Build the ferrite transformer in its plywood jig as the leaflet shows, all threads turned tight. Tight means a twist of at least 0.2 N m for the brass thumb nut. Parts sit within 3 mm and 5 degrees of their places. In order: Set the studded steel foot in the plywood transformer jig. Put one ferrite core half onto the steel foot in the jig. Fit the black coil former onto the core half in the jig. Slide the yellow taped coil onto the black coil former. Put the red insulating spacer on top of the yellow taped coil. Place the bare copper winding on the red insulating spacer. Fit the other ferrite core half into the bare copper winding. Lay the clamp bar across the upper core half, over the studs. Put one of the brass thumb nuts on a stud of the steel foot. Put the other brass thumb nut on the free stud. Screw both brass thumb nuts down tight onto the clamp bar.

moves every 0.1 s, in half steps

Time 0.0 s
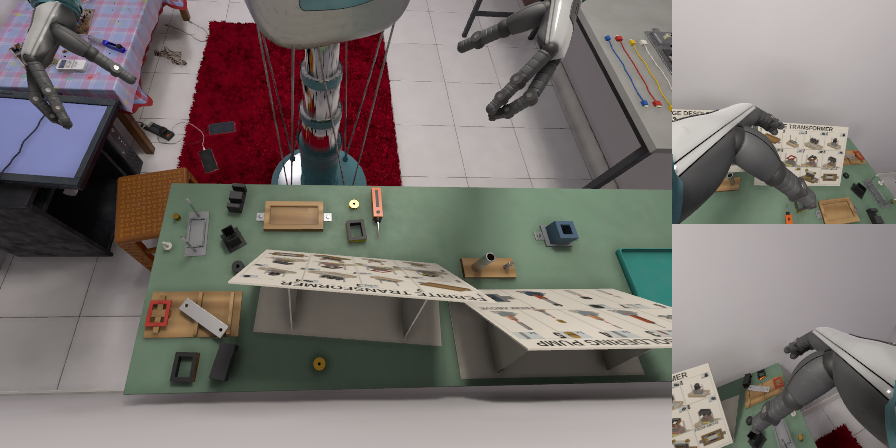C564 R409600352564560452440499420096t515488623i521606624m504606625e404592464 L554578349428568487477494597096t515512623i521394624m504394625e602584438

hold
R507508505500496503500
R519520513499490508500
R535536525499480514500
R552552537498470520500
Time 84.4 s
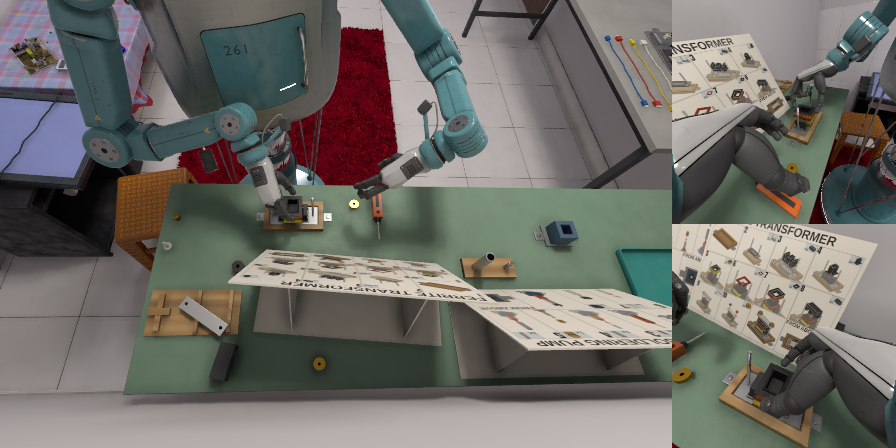C564 R482671344546589502505499400039t515508624i515578626m506545563e387646366 L528659359455582535561500579072t515497625i523410626m506410626e567631430

R502428499t500492500i500513500m500500506e526496478
R500420494t500495500m500500506e533494474
R503414485500496500500t501500500m500500506e537488466
R506412461498488501500t500502500m500499505e531476447
R511412436498478501500e524462430
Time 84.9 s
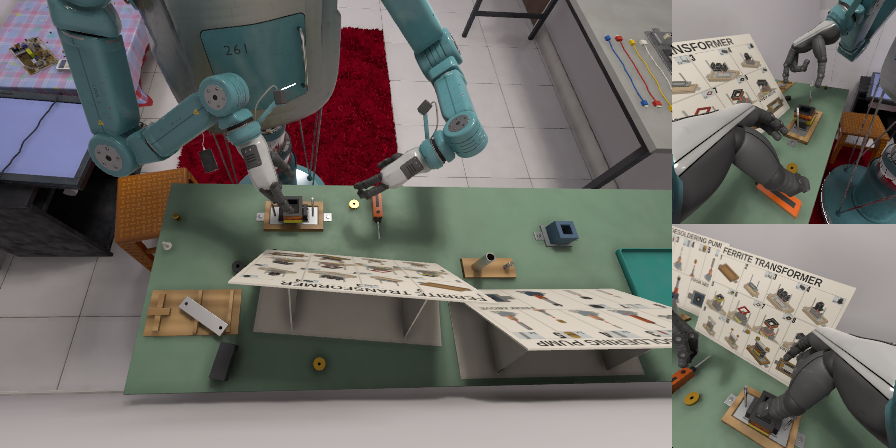C564 R482648341545589503509499400051t515502624i515591626m506544572e395643358 L528659359455582535561500579072t515497625i523410626m506410626e567631430

R514412415498472501500m500500502e516450420
R513414405498468501500e509442421
R515414400498468501500e507436425
R515414400500468500500
R509416400499466498500
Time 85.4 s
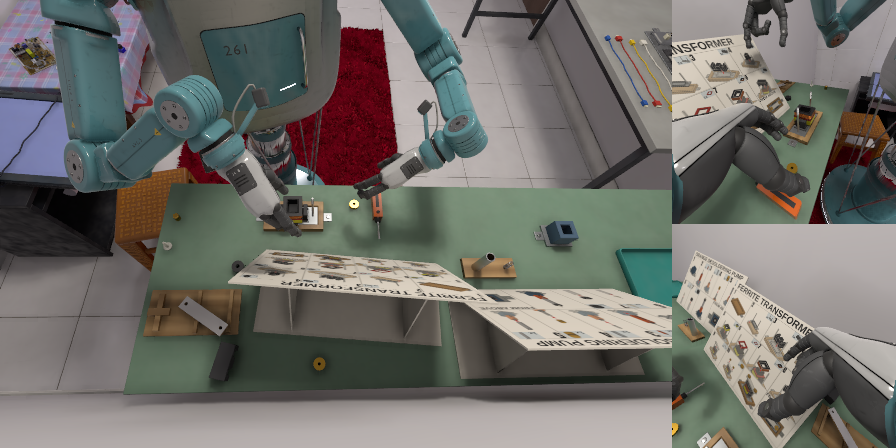C564 R486626316541590514536498407050t515502624i515591626m506544574e399628338 L528659359455582535561500579072t515497625i523410626m506410626e567631430

R504418400496466498500
R491424397495464497500
R477430396495464494500
R450448398494464490500
R427470405491464487500
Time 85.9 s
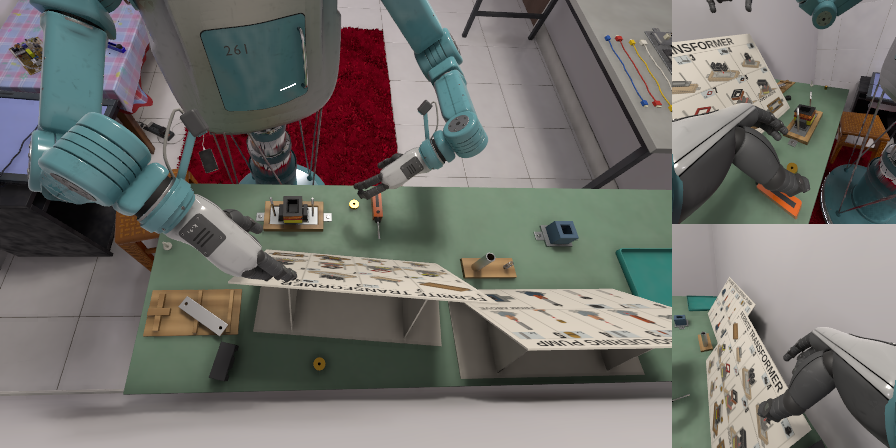C564 R481607290539589524564493424050t515502624i515591626m506544574e398611326 L528659359455582535561500579072t515497625i523410626m506410626e567631430

R408502420488468486500
R404530434485470489500
R416562445480472498500
R436586452475474508500
R458602460473476518500
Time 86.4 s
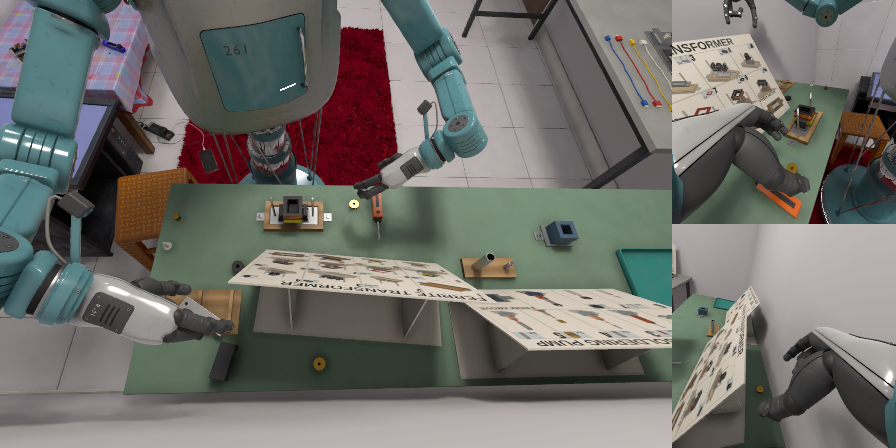C564 R460617272537591521582480446050t515502624i515591626m506544574e388611328 L528659359455582535561500579072t515497625i523410626m506410626e567631430

R473610465471478522500
R485612470470478523500
R492616475470480526500
R496616477468482527500
R499614477468482527500
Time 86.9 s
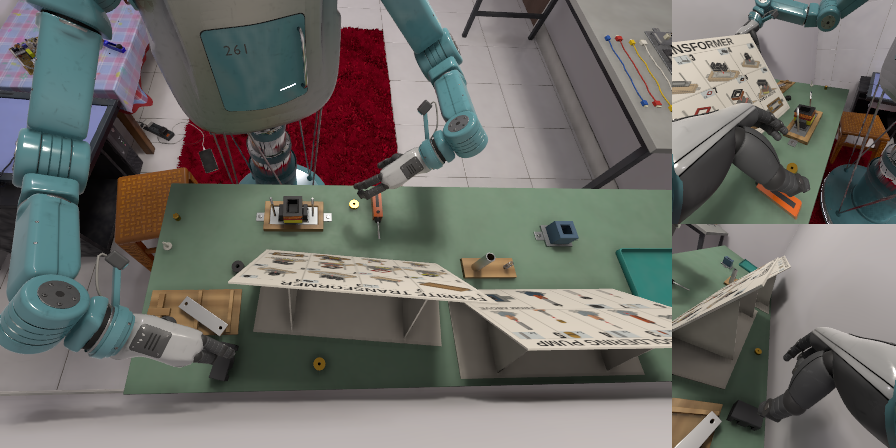C564 R454647264514599501594487468050t515502624i515591626m506544574e391615330 L528659359455582535561500579072t515497625i523410626m506410626e567631430

R499610480470484526500
R499600480473486523500
R498578486479488518500
R499552490486492512500
R499526496492496506500
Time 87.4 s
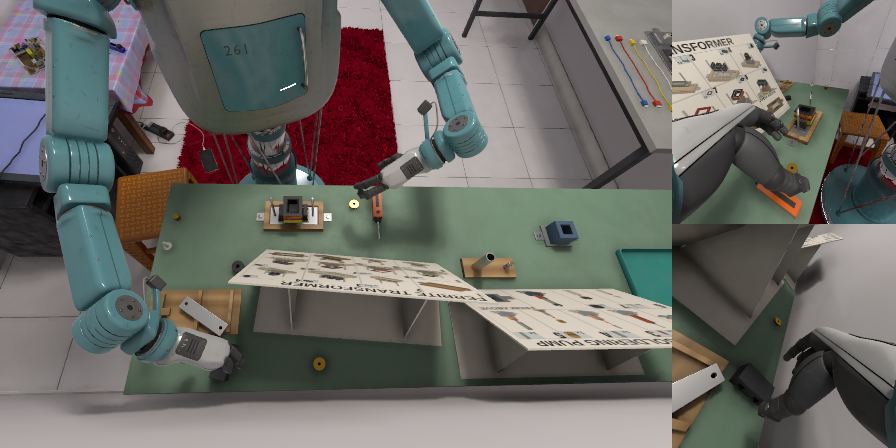C564 R454670259497598481598499481050t515502624i515591626m506544574e397619331 L528659359455582535561500579072t515497625i523410626m506410626e567631430

hold
hold
hold
R498514501t500504500i500499500
R498530504t500506500i500493500
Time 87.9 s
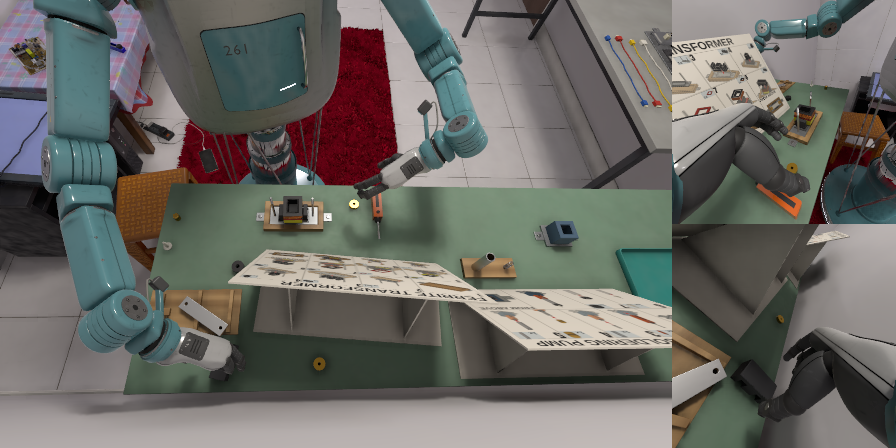C564 R453672258496598479598500482049t515503624i515591626m506544574e397620332 L528659359455582535561500579072t515497625i523410626m506410626e567631430

R498538504t500506500i500489500
R500536503t500505500
R498530501t500505500i500496500
R500522500t500505500i500499500
R500512500i500496499
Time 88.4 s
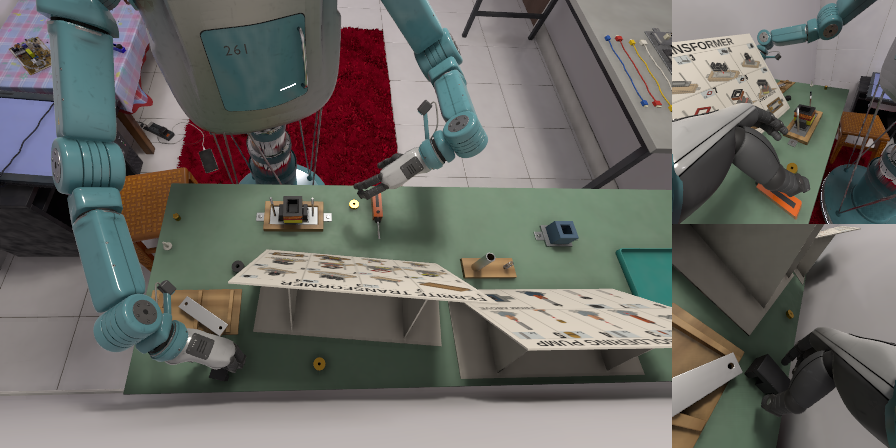C564 R453681259496598480598500481036t515512624i515581626m506544574e399622333 L528659359455582535561500579072t515497625i523410626m506410626e567631430

Rt500501500i500499500
Rt500503500i500497500
Rt501500500i500502500
Rt500502500i500497500
Rt500504500i500495500
Rt500505500
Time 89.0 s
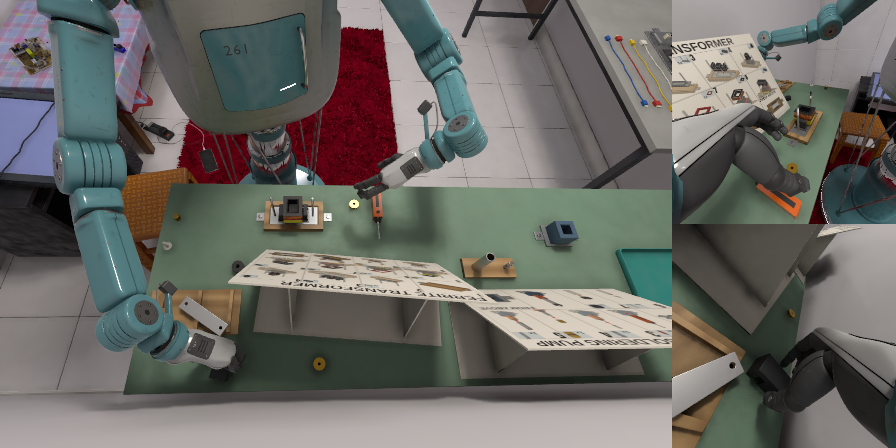C564 R453681259496598480598500481028t515516624i515575625m506544574e399622333 L528659359455582535561500579072t515497625i523410626m506410626e567631430

Ri500495500
Rt500504500i500495500
Rt500504500i500495500
Rt500504500i500495500
Rt500504500i500495500
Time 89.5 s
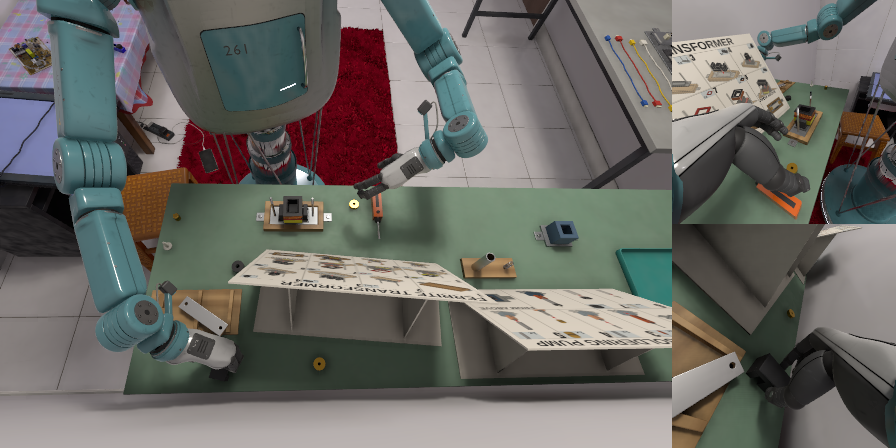C564 R453681259496598480598500481019t515522624i515569626m506544574e399622333 L528659359455582535561500579072t515497625i523410626m506410626e567631430

Rt500504500i500495500
Rt500504500i500499500
Rt500502500i501496499
Rt500507498i501491497m500500498
Rt501512497i502486496m500500497
Rm500500497
R500498500t501513497m500500497 L503500500
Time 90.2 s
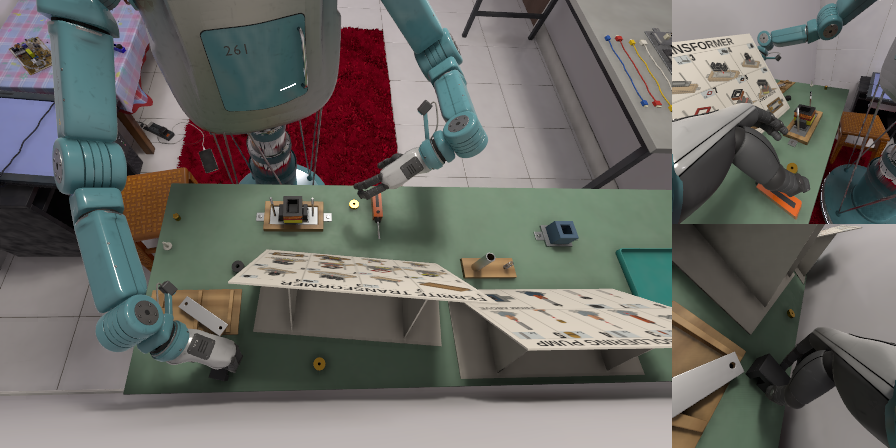C564 R453681259496598480598500481016t515524624i516566625m506544571e400622333 L528659359455582535561500579072t515497625i523410626m506410626e567631430

R500490500m500500497 L515492495494500502500
R500478500m500500497 L531482490487500503500
R502458499 L550470481477498507500
R500442500499502498500m500500497 L566462475471498509500
R497428503495510497500 L574462476468498512500
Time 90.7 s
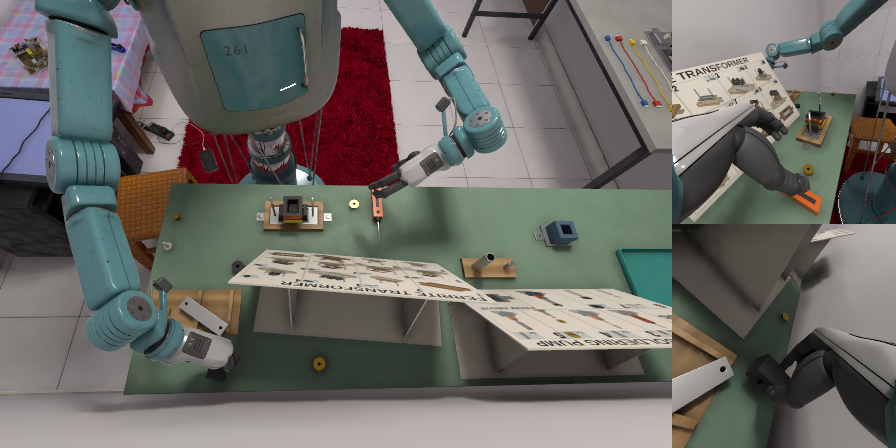C564 R453675259496598479598500481016t516524624i516566625m506544568e396621332 L536655356451584525561512579072t515497625i523410626m506410626e569629431

R495430507490518495500 L573464477468498512500
R492448509484530493500m500500497 L557472483474498509500
R490470513479540491500 L538480489483500504500
R487482519478544490500 L517490496491500502500
R484484524478546490500m500501499
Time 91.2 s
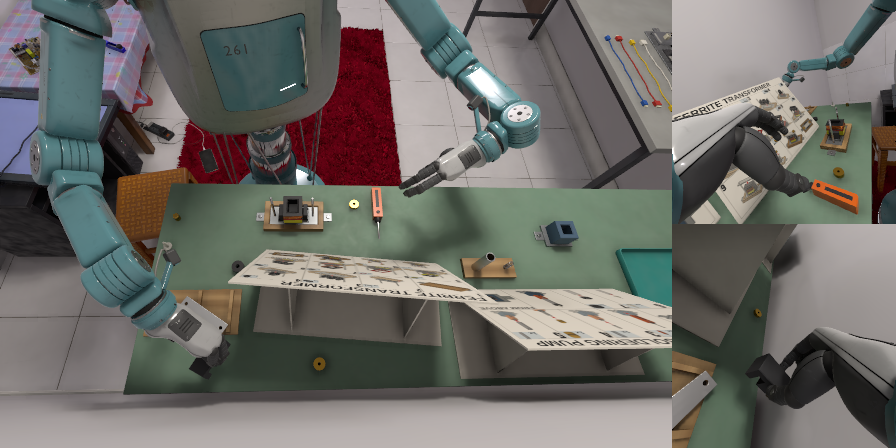C564 R450662261494594466588489455016t516524624i516566625m507544563e384627340 L551647350444583505558534574072t515497625i523410626m506410626e570628429

R477484535481546490500 L500502500
R470480544484548490500
R460476555487548490500
R454472563488550489500
R448472568492550488500
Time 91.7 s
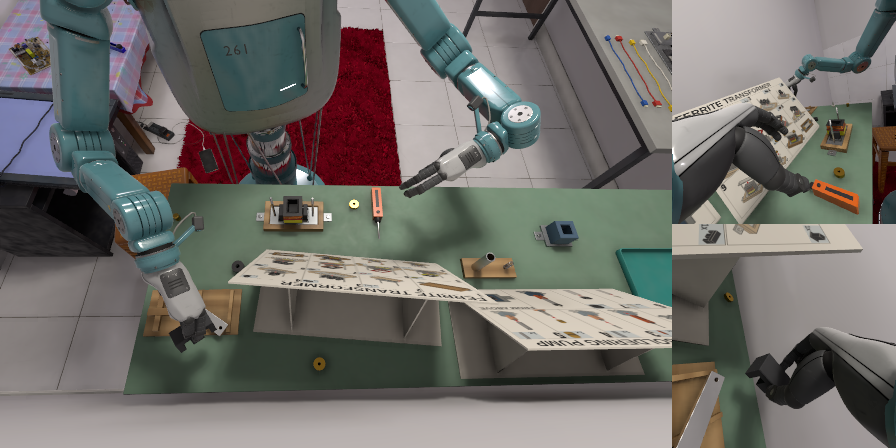C564 R441656273486589457560473425016t516524624i516566625m506545563e379639356 L551647350444583505558534574072t515497625i523410626m506410626e570628429

R448472568494550487500
R448474565495550488500
R448476563497550487500
R448476563497550487500
R452478557497548487500
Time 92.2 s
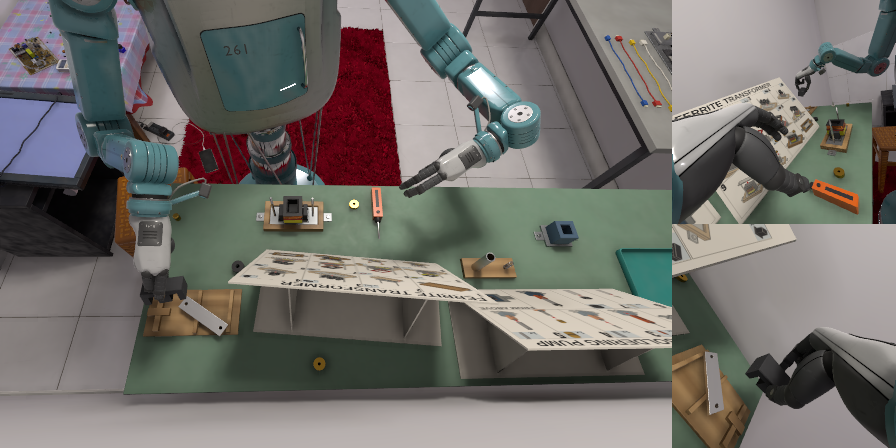C564 R427649291480590461517464408016t516524624i516566625m506545563e381647373 L551647350444583505558534574072t515497625i523410626m506410626e570628429

R461484547498538488500
R472490532499528493500
R486494517500516497500
hold
hold
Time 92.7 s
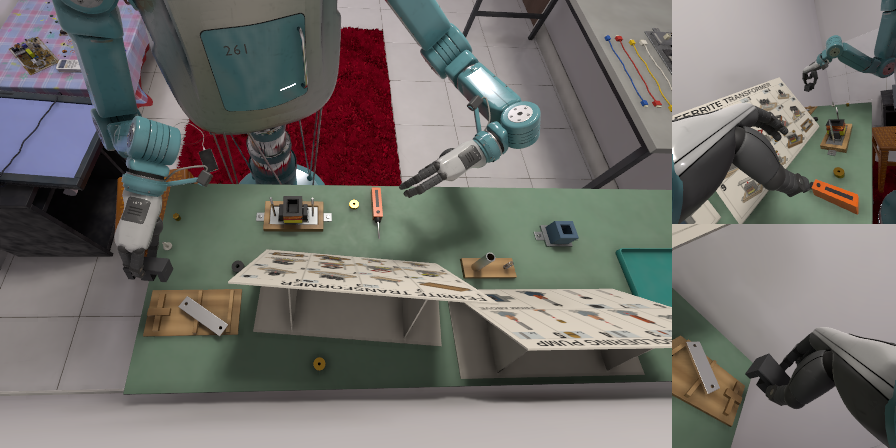C564 R420647298477591464495462408016t516524624i516566625m507545563e384649379 L551647350444583505558534574072t515497625i523410626m506410626e570628429

hold
B499500499
B495501489
B487503473
B479505456
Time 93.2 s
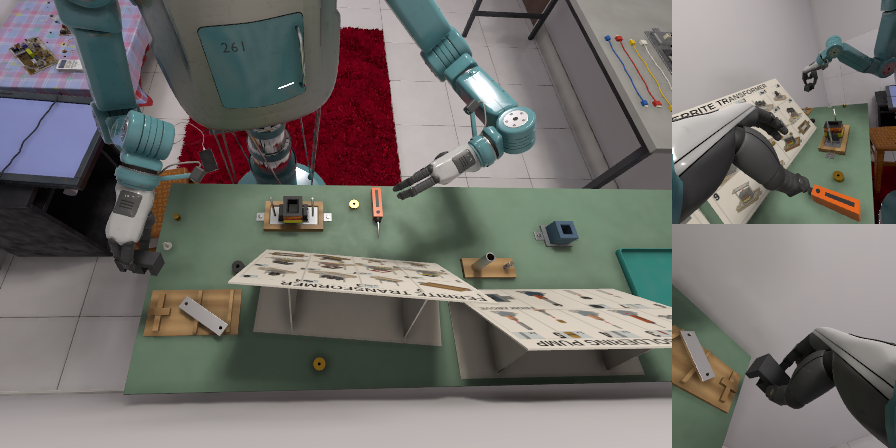C564 R413647303475591466490463408016t516524624i516566625m506545563e382649384 L546647349445583508562534571072t515497625i523410626m506410626e570628428

B473506445
B471507441
B473507446
B479505457
B488503474
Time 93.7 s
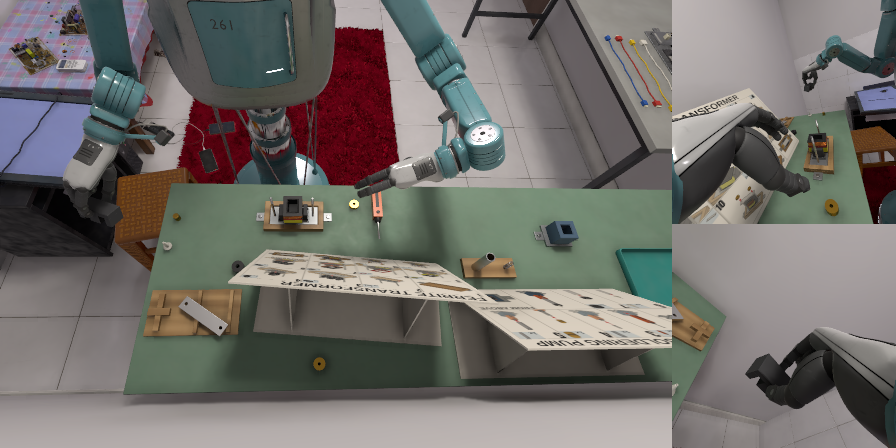C564 R388647328469591471472462412016t516524624i516566625m506545563e373649413 L527647347447583519574534558072t515497625i523410626m506410626e566628419

hold
hold
hold
hold
hold
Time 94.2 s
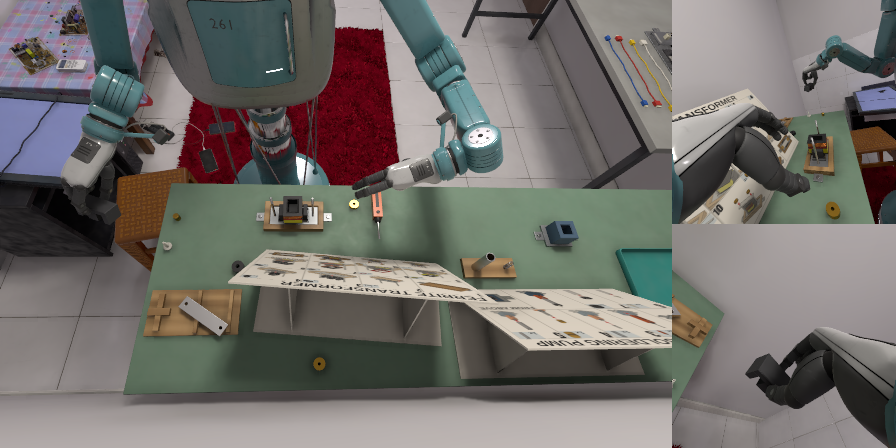C564 R388647328469591471472462412016t516524624i516566625m506545563e373649415 L527647347447583519574534557072t515497625i523410626m506410626e566628418

hold
R510504502510488502500
R520508504520476502500
R527512504530466501500
R534514503535462501500
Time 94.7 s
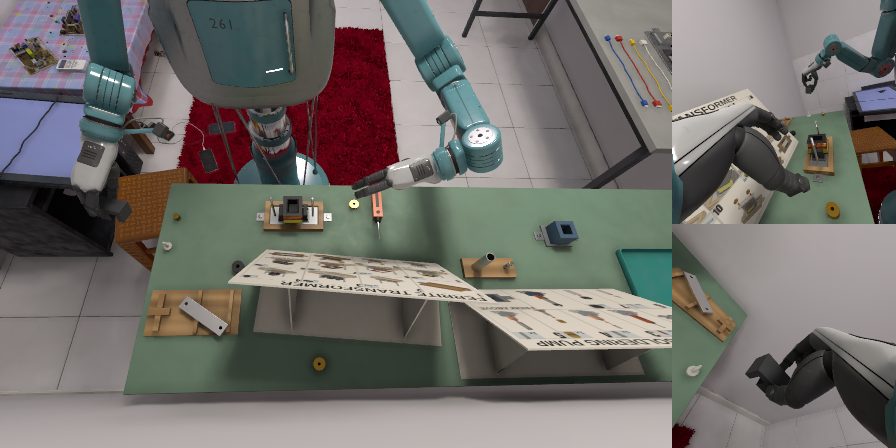C564 R392649329472594481490477403016t516524624i516566625m506545563e371648412 L527647347447583519574534557072t515497625i523410626m506410626e566628418

R548512504537458503500
R564506504535460501500
R585498504534464497500
R608490503533468496500
R620482502527472495500
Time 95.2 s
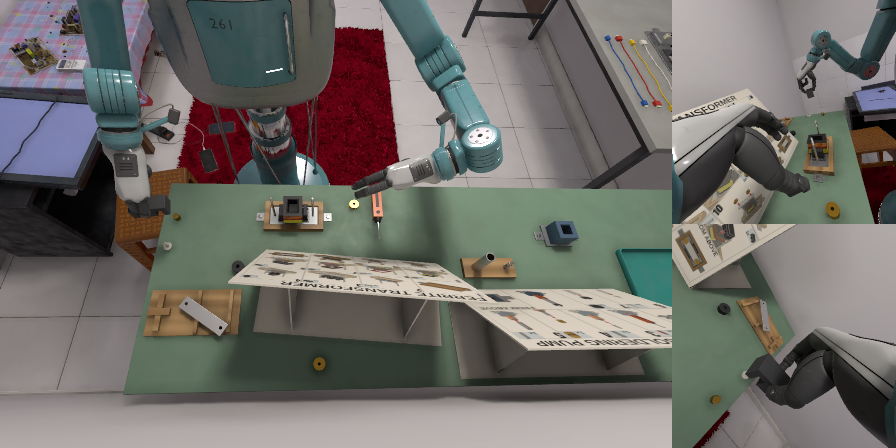C564 R414650331476597502523508403016t516524624i516566625m506545563e379646397 L527647347448583519574534557072t515497625i523410626m506410626e566628418

R626476503522480495500e564470421
R629474506515486493500t502513497i501488497e533452412
R627476507510492494500e515434403
R625482514505500496500e524430411
R626484521500508497500e544432425
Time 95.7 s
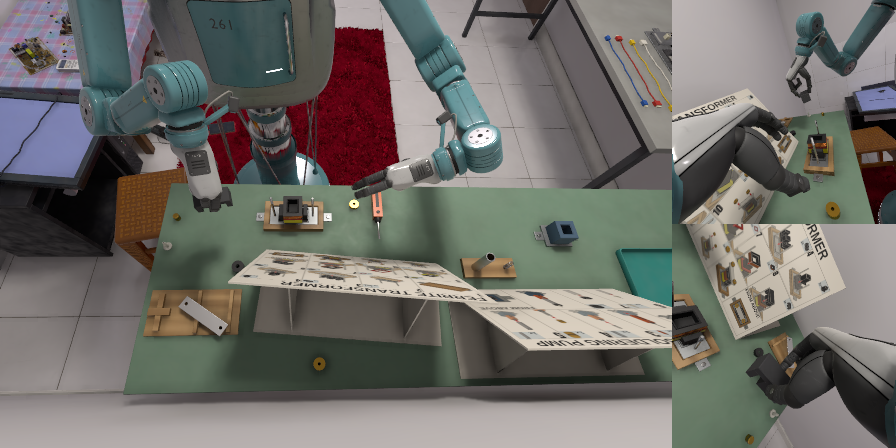C564 R447644334478597510531516406016t517525624i515566625m507545563e390633374 L527647346448583519575534557072t515497625i523410626m506410626e566628418

R627488531492516497500e560428435
R625494538486522496500e573418440
R620500542482528497500e588412452
R610510540480528498500e600416470
R581530531484522500500e580442489
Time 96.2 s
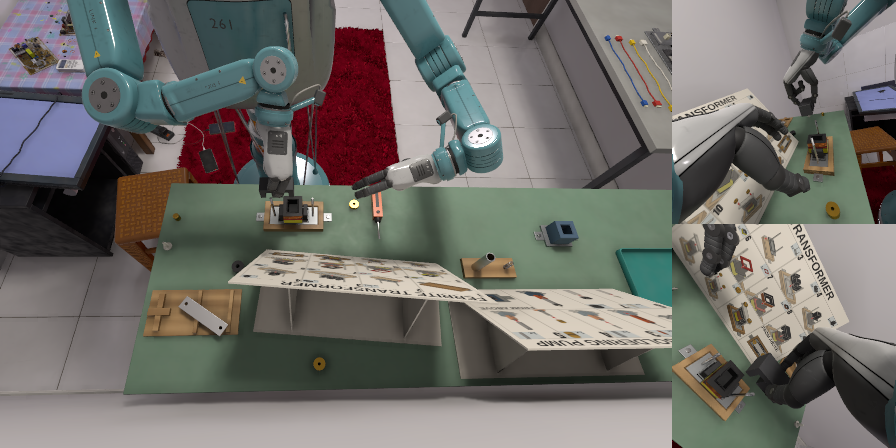C564 R478645343479598500510503401016t517524624i515566625m507545563e412612360 L527647347448583519574534557072t515497625i523410626m506410626e566628418

R550552518492514499500e548472501
R522562507t499512497e520494504
R507562502e502510506
R501554502e495518507
R498542501499500498500
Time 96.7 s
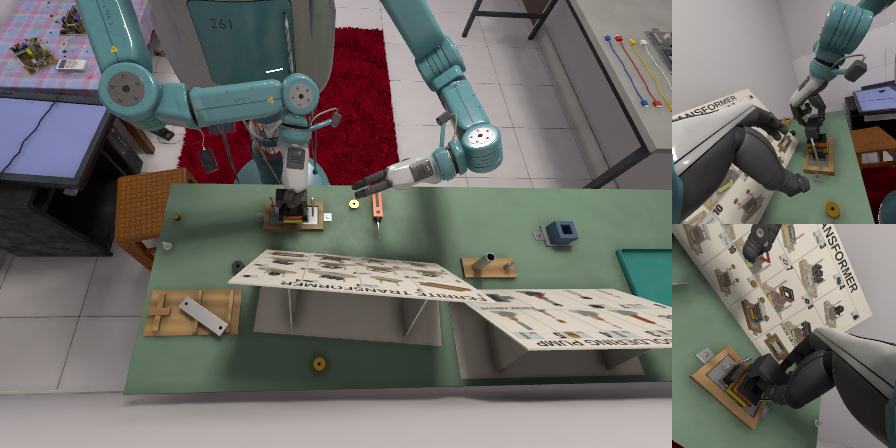C564 R483661345479598499506500400016t516525624i515566625m507545563e418610362 L527647347447583519574534557072t515497625i523410626m506410626e566628418

R498522501
R500506500
R500500500
hold
hold
R500504503502496499500
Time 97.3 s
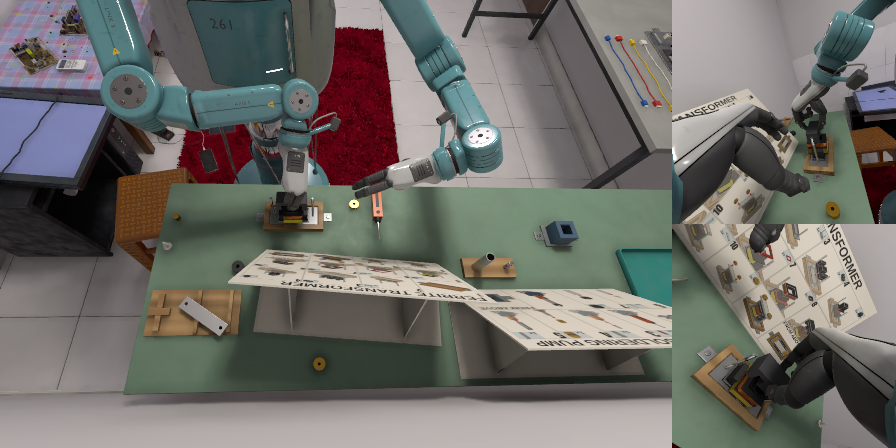C564 R483663345479598498506500400016t516525624i515566625m507545563e418612362 L527647347447583519574534557072t515497625i523410626m506410626e566628418

R500508503502494499500
R498510501502496499500
R500508500
R500508500
R500508500
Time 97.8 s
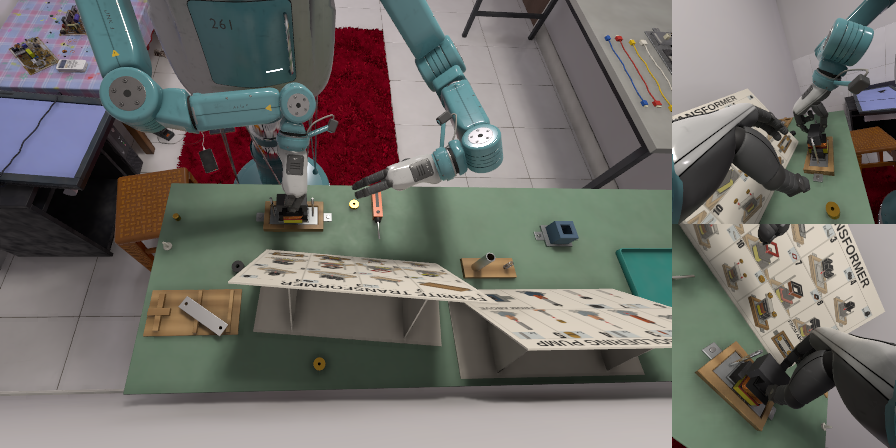C564 R482665345480598499509501400016t516525624i515566625m507545563e417613362 L527647347447583519574534557072t515497625i523410626m506410626e566628418

hold
hold
hold
R503510500
R500520500
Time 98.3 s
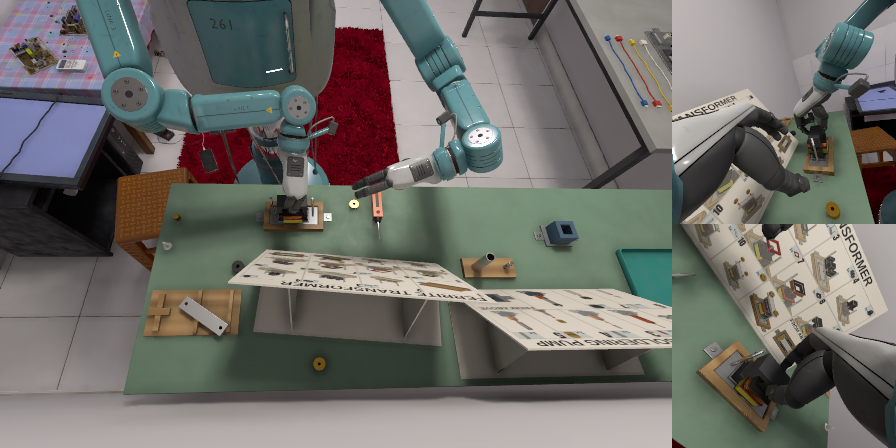C564 R483668345480598499509501400016t516525624i515566625m507545563e417613363 L527647347447583519574534557072t515497625i523410626m506410626e566628418

R500520500
R500512500
hold
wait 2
R500500500t499506499i501493499
Rt500499500i500499500
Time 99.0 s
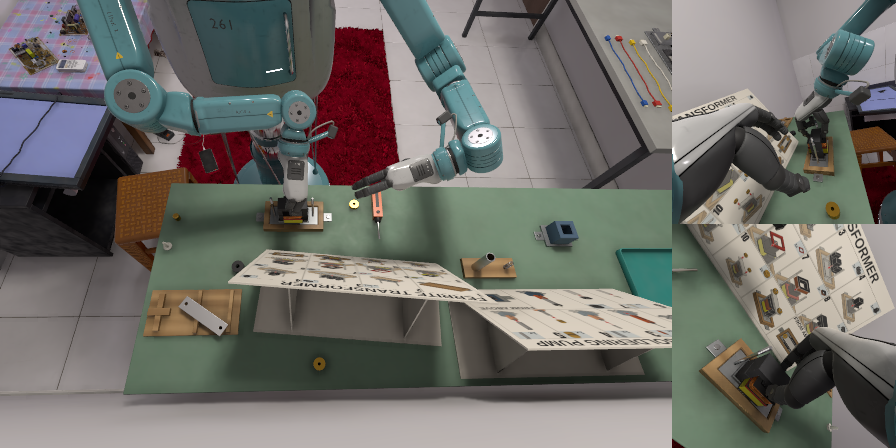C564 R483670345480598499509501400016t516524624i515567625m507545563e417615364 L527647347447583519574534557072t515497625i523410626m506410626e566628418

Ri500501500
R500496500t500499500i500502500
R500480500t500499500i500503500
R500460500t500498500i500503500
R499442498t500492500i500509500m500499504e500472484
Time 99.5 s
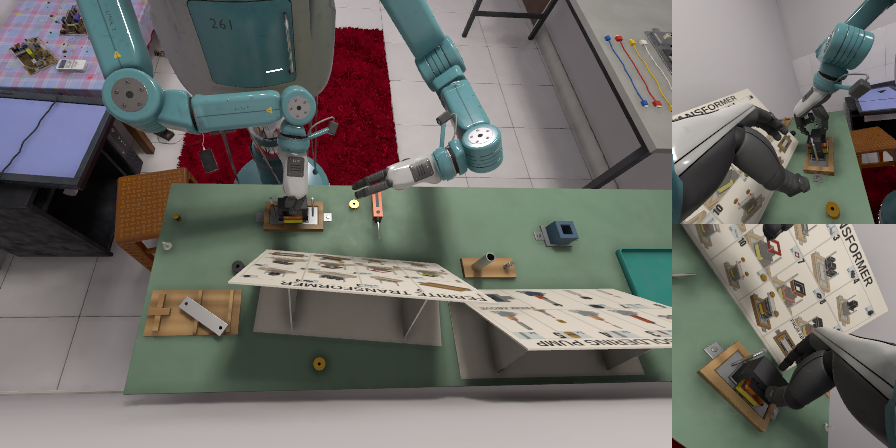C564 R483667345480598499509500400020t516522624i515569626m507545563e417613363 L527647347447583519574534557072t515497625i523410626m506410626e566628418

R495430497502502499500t500489500i501512500m500498507e495462478
R476426478510506494500t499492500i500509500m500498508e471448467
R454432458519510489500m500500506e440454464
R429452432530516480500t500499500m500501504e407474471
R409474415539520475500i500501500m500501503
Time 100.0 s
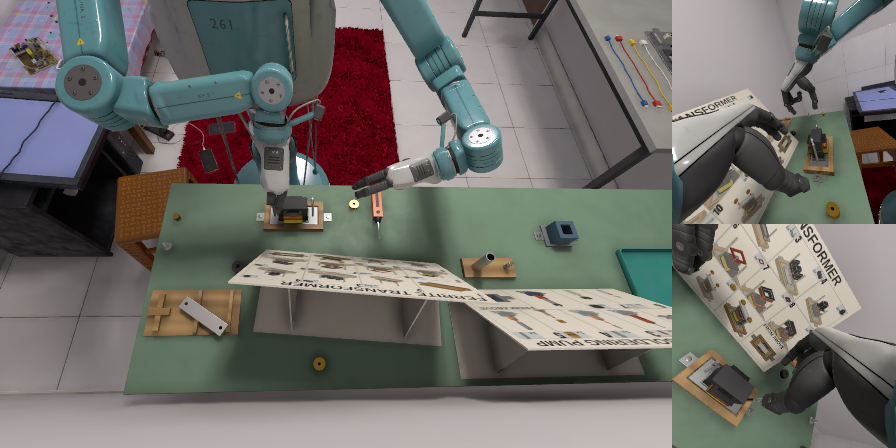C564 R474649337489599512502513401035t515512624i515581626m507543572e405603355 L527647347447583519574534557072t515497625i523410626m506410626e566628418

R400488407539520472500
R401498406535516467500
R405512405526510462500
R413526404515506459500
R425544406496506459500
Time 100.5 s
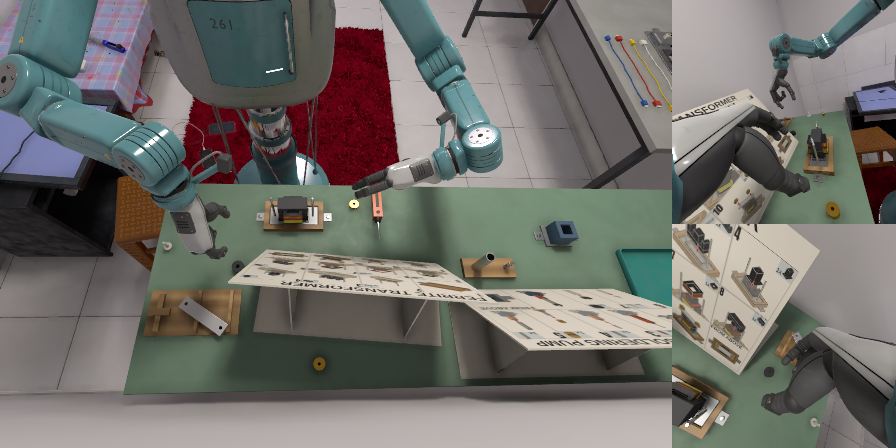C564 R450649313522589539500540408036t515512624i515581626m507544574e378606358 L527647347447583519574534557072t515497625i523410626m506410626e566628418

R439558407480508462500
R453568411470514471500
R464574415463522479500
R475574424460526484500
R481568432461526488500
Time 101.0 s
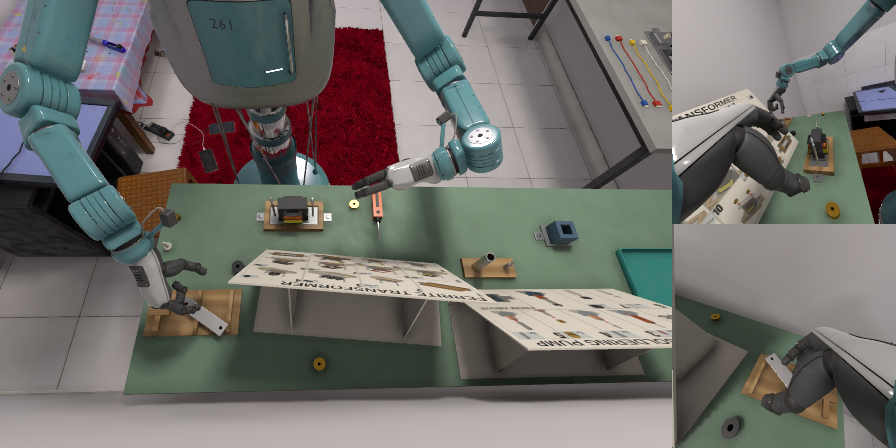C564 R439666289548587511494516401036t515512624i515582626m507544574e371617366 L527647347447583519574534557072t515497625i523410626m506410626e566628418

R488552449469520492500
R496536467478514495500
R501518483487508498500
hold
R502502499
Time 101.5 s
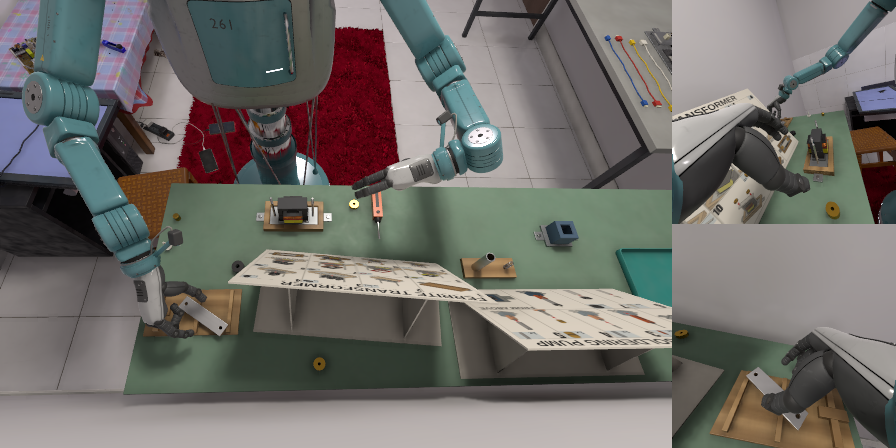C564 R437674280552585491483500401036t515512624i515582626m507544574e375623368 L527647347447583519574534557072t515497625i523410626m506410626e566628418

hold
hold
hold
hold
R503500500
hold
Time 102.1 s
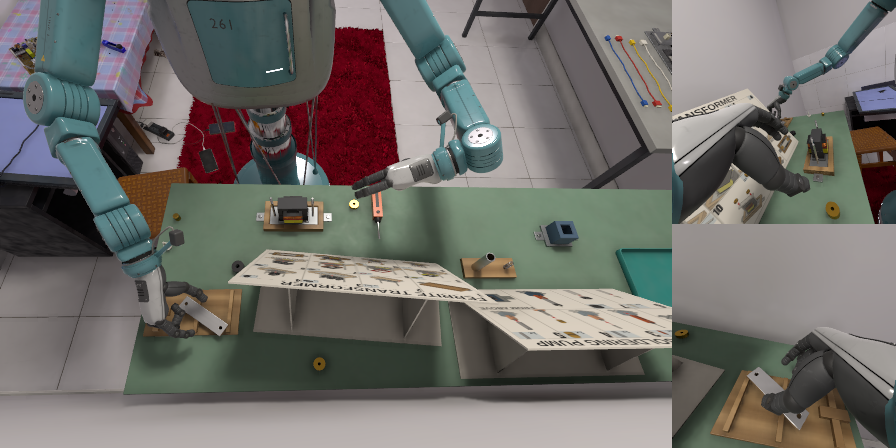C564 R437674280552585491483500401036t515512624i515582626m507544574e375623368 L527647347447583519574534557072t515497625i523410626m506410626e566628418

R503500500
hold
hold
hold
R504516507
R508534512
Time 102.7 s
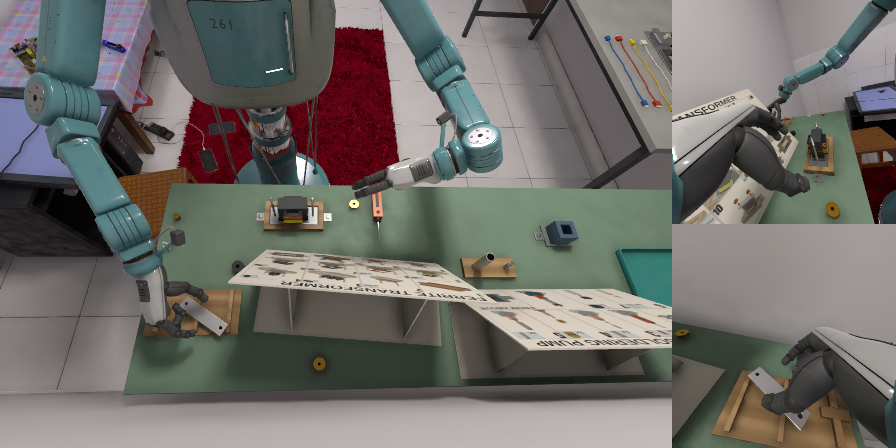C564 R438675281552585491483500401036t515512624i515582626m507544574e375623368 L527647347447583519574534557072t515497625i523410626m506410626e566628418

R508542512
R504536507
R505526509
R509516511
R513506512
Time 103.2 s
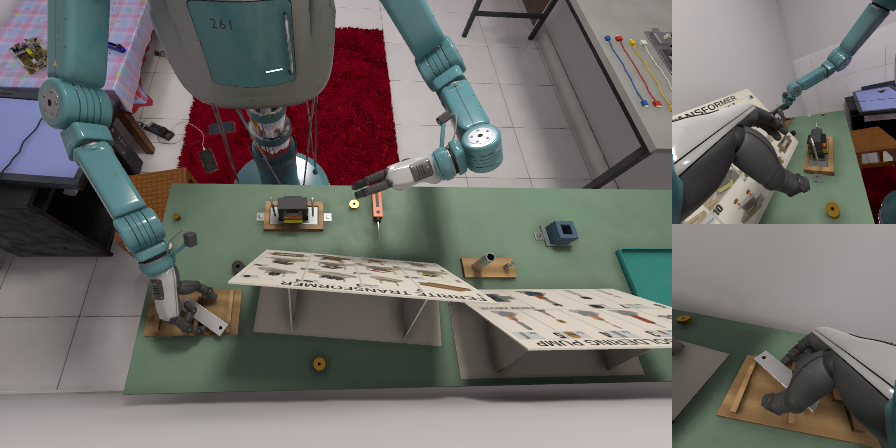C564 R440683283552585491483500401036t515512624i515582626m507544574e378627371 L527647347447583519574534557072t515497625i523410626m506410626e566628418

R512502514
R504500507
R494498500
R485496492
R480496488
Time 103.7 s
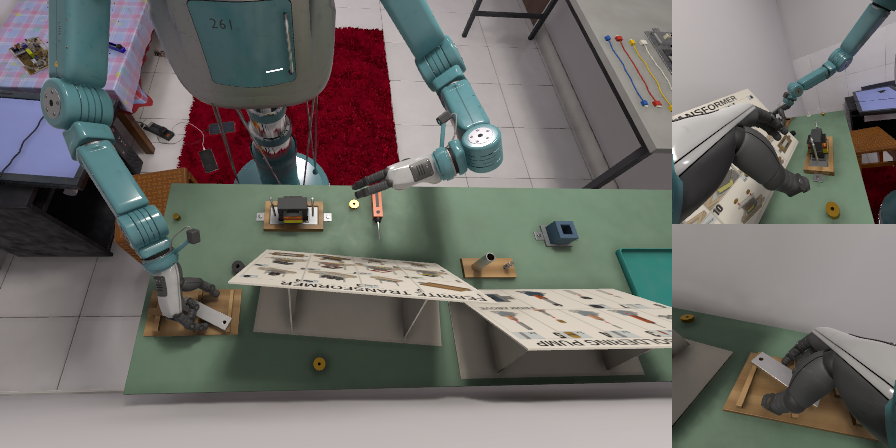C564 R440683285552585491483500401036t515512624i515582626m507544574e377627371 L527647347447583519574534557072t515497625i523410626m506410626e566628418

R485498489
hold
R500500500
hold
Rt500503500i500497500
R501500502500506500500t500505500i500492500
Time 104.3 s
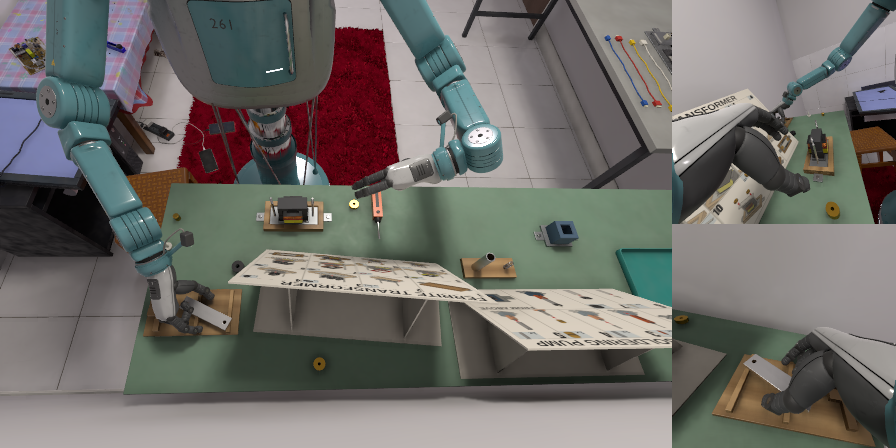C564 R438683283552585491483500401035t515512624i515581626m507544574e377627371 L527647347447583519574534557072t515497625i523410626m506410626e566628418

R504500502500514500500t500505500i500495500
R504500502500520500500t500504500i500494500
R503498500500522500500t500504500i500496500
R501498502500522500500
R503498500499520498500t500504500
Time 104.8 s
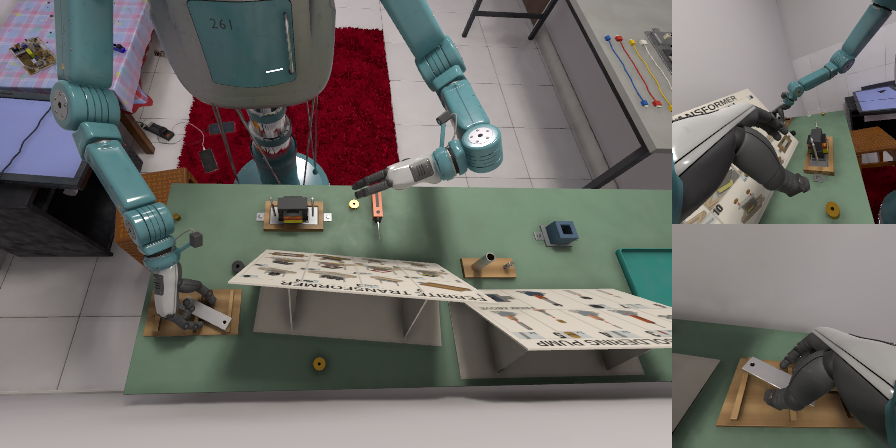C564 R438683283550585483467500406024t515519624i515573626m507544574e380630374 L527647347447583519574534557072t515497625i523410626m506410626e566628418

R501504502498514501500t500501500i501496499
R503506500t500505499i501492498m500500498
R502504499500502500500t499500500i500499500m499500500
R500502500t500504500i500498500m500500499
Rt500500501i500504501m500500501
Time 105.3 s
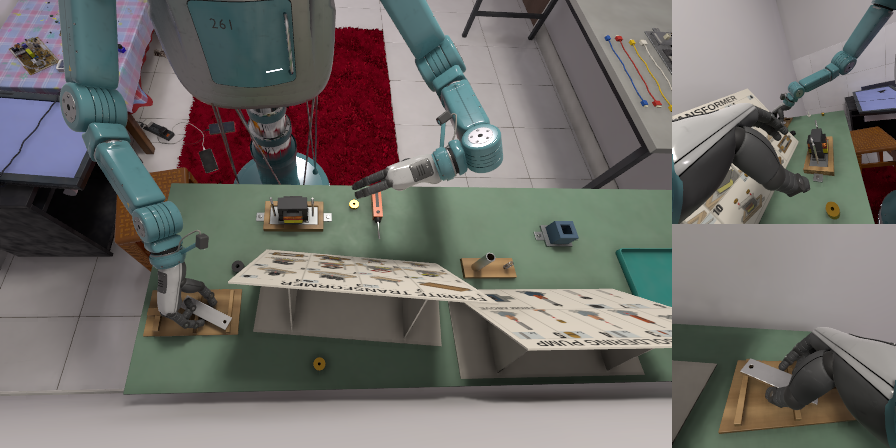C564 R439684283549585479461500408018t515523624i516568625m506544573e382632375 L527647347447583519574534557072t515497625i523410626m506410626e566628418

Ri500503500m500500501
Rt500499500
Ri499501500
R497500500
hold
hold
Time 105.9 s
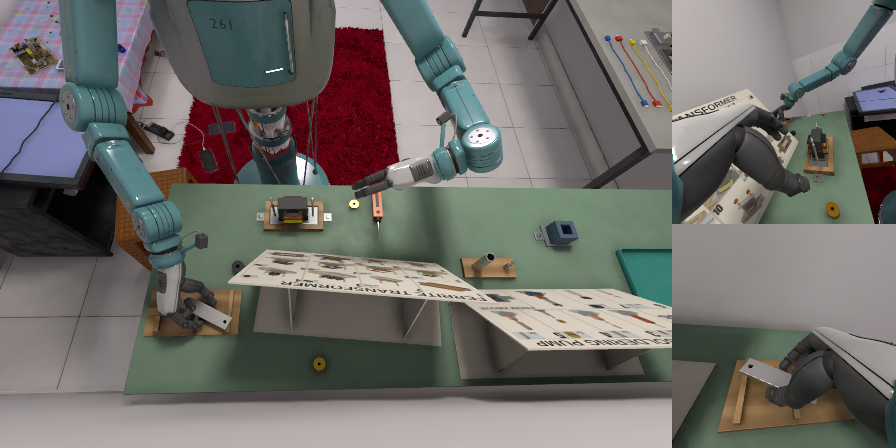C564 R438684283549585479461500408020t515522624i515572625m506544574e382632375 L527647347447583519574534557072t515497625i523410626m506410626e566628418

hold
Rt500505500i500495500
hold
Rt500505500i500495500
Rt500504500i500495500
Rt499500500i500499500
Rt500505499i501494499m500500499
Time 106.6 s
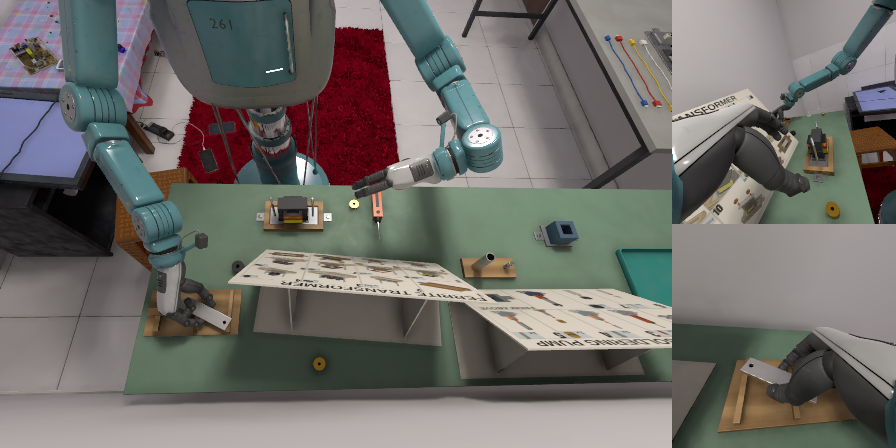C564 R438684283549585479461500408014t515526625i515567626m506544574e382632375 L527647347447583519574534557072t515497625i523410626m506410626e566628418

Rt501510497i502490497m500500497
Rt501513496i502487496
R500496500m500500497e495494494
R500486500t501513497i501487497m500500497
R499468498m500500497
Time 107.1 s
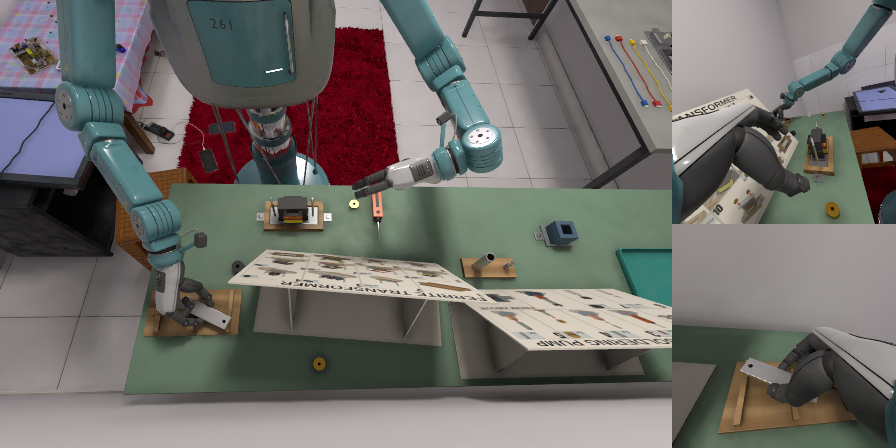C564 R438682283549585479461500408012t515528624i516565625m506544570e381631374 L527647347447583519574534557072t515497625i523410626m506410626e566628418

R500450500m500500497
R501434510501498502500
R501426526504496499500i502487496m500500497
R500428552509492498500
R501440581513488500500m500500497e444488514
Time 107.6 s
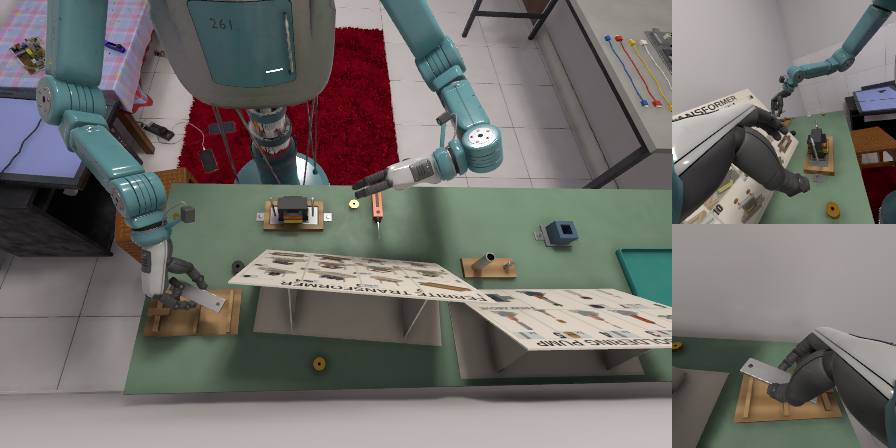C564 R438664291550585484464504407012t515527624i515565625m506544566e373629374 L527647347447583519574534557072t515497625i523410626m506410626e566628418

R506450603514484498500e442490518
R514456609514482498500e452494520
R531460607510482499500m500501498e475500516
R553462599506486500500e501508507
R574468590500488500500e527516501
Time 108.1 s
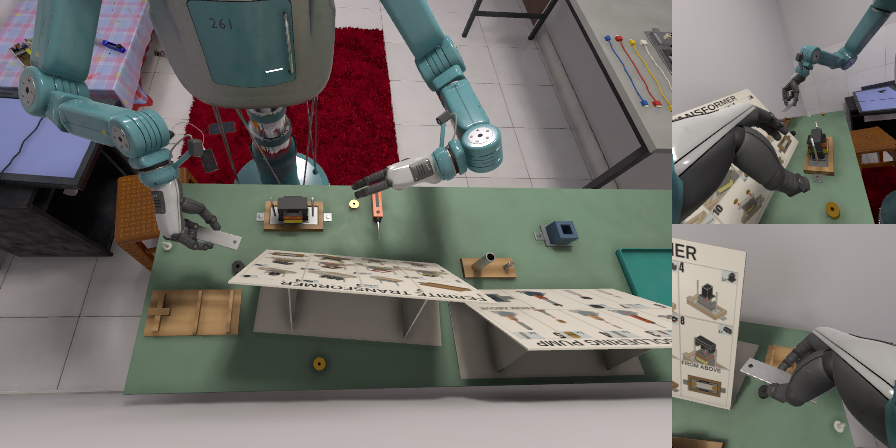C564 R446653319551586497477510403012t515527624i515565625m506545563e364628378 L527647347447583519574534557072t515497625i523410626m506410626e566628418

R592476577495488497500e550522494
R602482571490486498500e563524494
R604484569490482498500e569520494
R599488570492478499500e564516495
R594496570492472499500e558514498
